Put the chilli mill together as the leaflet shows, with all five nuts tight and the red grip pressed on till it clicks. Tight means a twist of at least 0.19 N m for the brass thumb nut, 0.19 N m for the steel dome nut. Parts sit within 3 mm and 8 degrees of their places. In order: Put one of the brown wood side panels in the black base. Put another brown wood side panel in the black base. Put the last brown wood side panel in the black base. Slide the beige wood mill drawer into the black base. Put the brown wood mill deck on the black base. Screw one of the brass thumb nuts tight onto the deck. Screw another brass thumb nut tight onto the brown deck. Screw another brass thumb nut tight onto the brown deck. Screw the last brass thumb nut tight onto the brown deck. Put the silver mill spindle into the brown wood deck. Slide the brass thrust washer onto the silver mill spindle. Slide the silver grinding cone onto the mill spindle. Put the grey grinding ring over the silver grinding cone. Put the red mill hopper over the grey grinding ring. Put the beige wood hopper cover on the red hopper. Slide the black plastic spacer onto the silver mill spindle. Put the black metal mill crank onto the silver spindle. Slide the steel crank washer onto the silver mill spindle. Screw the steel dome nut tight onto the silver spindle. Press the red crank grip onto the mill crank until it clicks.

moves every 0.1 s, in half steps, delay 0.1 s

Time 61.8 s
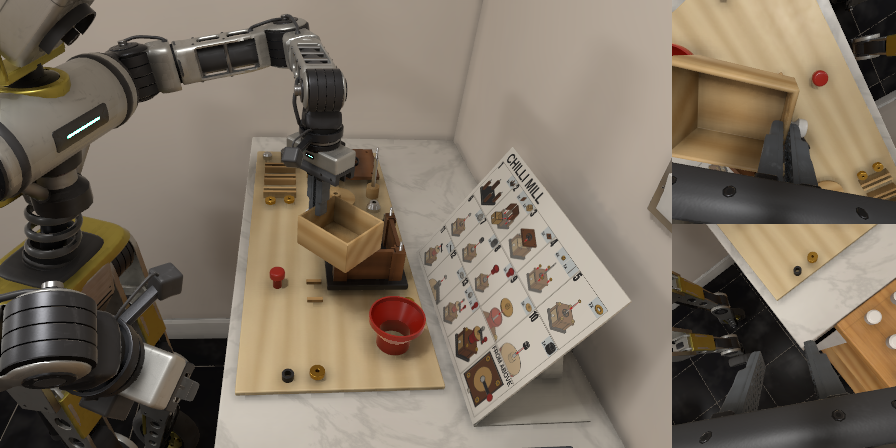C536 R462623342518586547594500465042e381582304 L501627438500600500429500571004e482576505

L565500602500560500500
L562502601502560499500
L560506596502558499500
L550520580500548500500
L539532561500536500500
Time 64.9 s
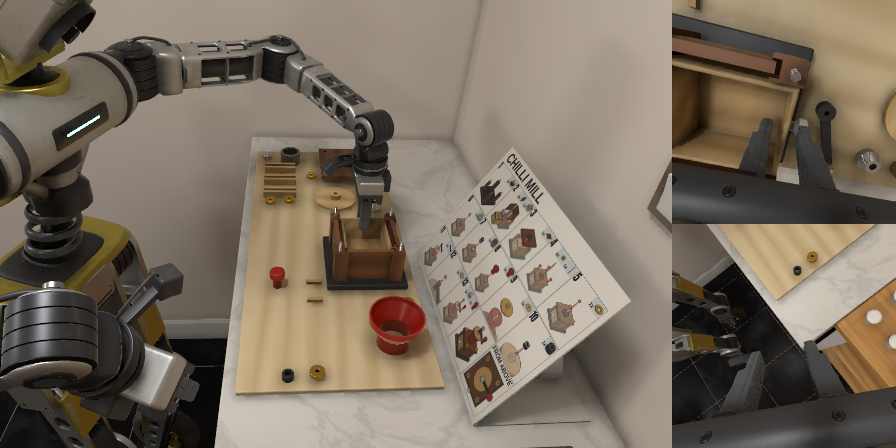C536 R462623342518587547594500465042e381582304 L524659473499600499492501600025e475591524

hold
hold
L500490500
L500476500
L501454502500496500500
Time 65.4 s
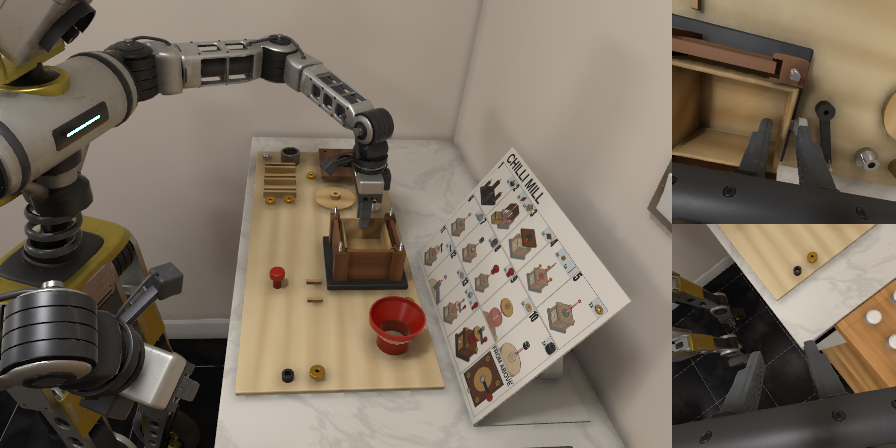C536 R462623342518587547594500465042e381582304 L524657473500600499492501600025e475591524

L499436507500492500500
L498426521500478500500
L498430534500464500500
L498446547500448500500
L496462557501436502500
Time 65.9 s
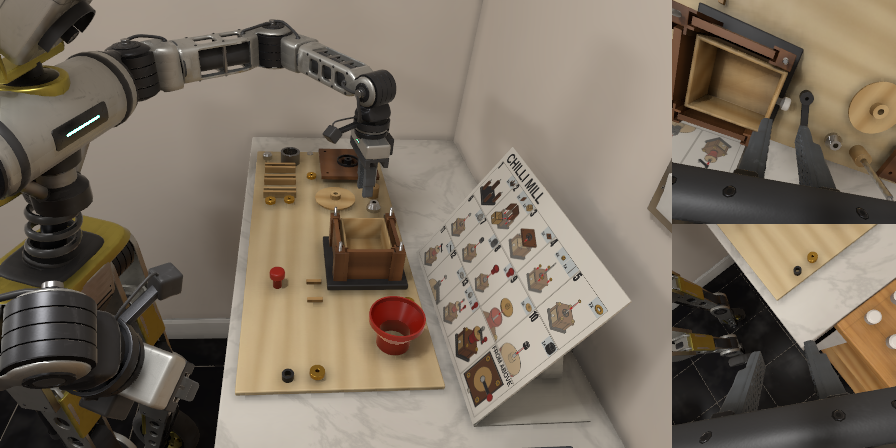C536 R461623342518586547594500465042e381582304 L523640478500600499471501596025e472585528

L494476564501430502500
L495482566500428500500
L495486566500428500500
L495486566500428500500
L495486566500428500500
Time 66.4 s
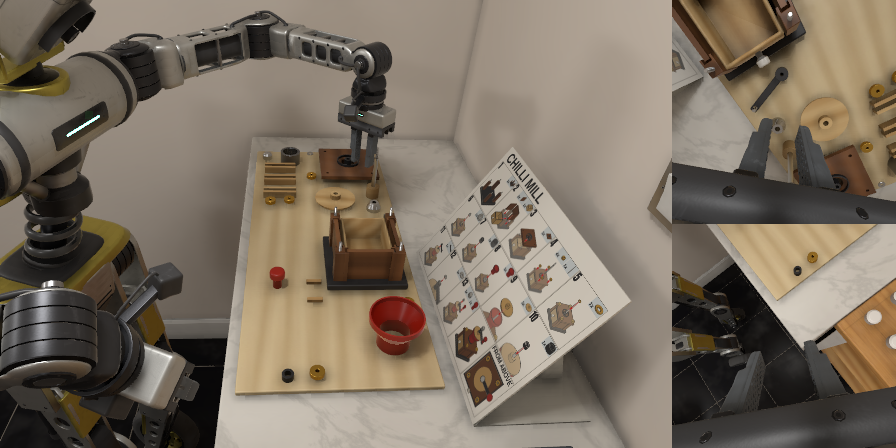C536 R461623342518586547594500465042e381582304 L522634496500600499418501557025e464584538

L495486566500428500500
L495486566500428500500e474492521
L495488566501428502500
L495492566501428502500
L495498566500428500500
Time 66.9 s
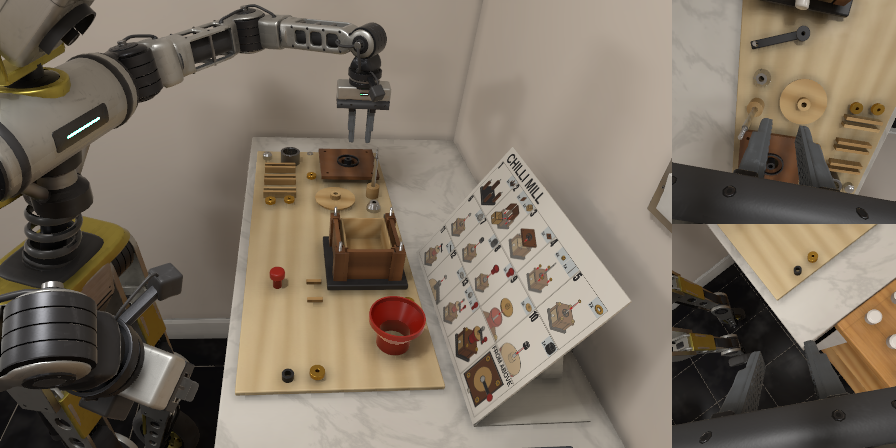C536 R461623342518586547594500465042e381582304 L521630514500600499400500491025e456583544

L495504566502426499500
L495510566502426499500
L495522566500428500500
L495534566500428500500
L495546566501428502500
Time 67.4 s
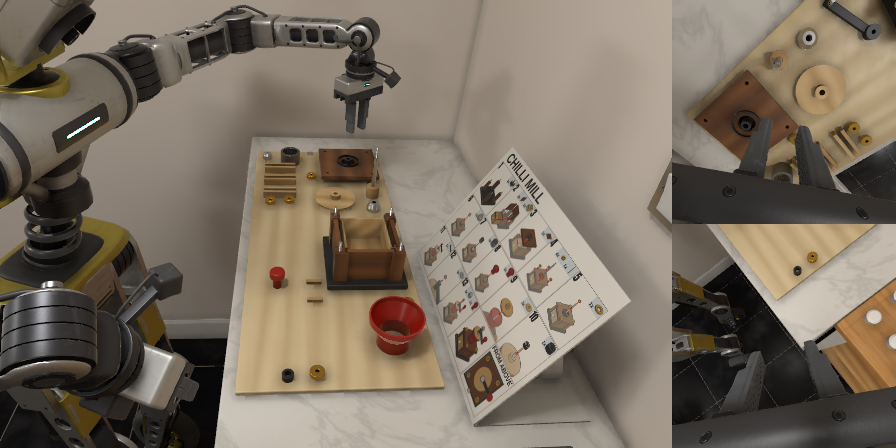C536 R461623342518586547594500465042e381582304 L520632531501600500425500434025e450585549

L495554566500428500500
L495556566500430500500
L494556564500432500500
L496552553500442500500
L496546539502456499500
